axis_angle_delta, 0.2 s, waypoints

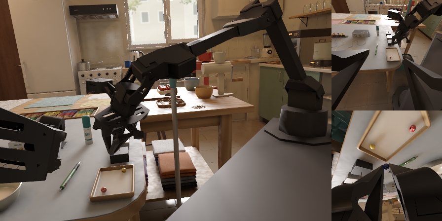R 382 15 74, 49 10 -86, -17 99 2, 11. L 258 232 198, 59 -73 -34, -80 -56 -21, 66. Camera -43 345 288, 60 -76 -24, -79 -61 -6

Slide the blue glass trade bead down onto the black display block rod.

right position: 1.2 -1.5 1.3; rotation: 0.00 -0.91 0.41 7.3; gripper: 0.8
left position: 0.0 0.0 0.0
